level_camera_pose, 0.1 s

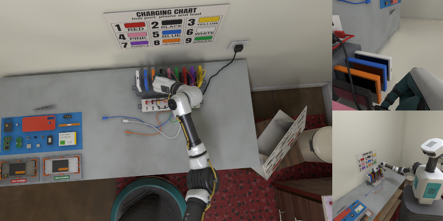R -35 1080 340, -9 62 78, -99 5 -16, 0, tips 17 39 124, 16 54 125, 7 45 63, -10 43 56, -22 42 51. Base. Camera 2091, -1 99 17, 100 1 0
R491770335491562578401505484000t500500500i500500500m500500500r500500500l500500500 B500500500

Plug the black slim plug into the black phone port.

R492771335488562578401502484000t506538477i509461473m500501500
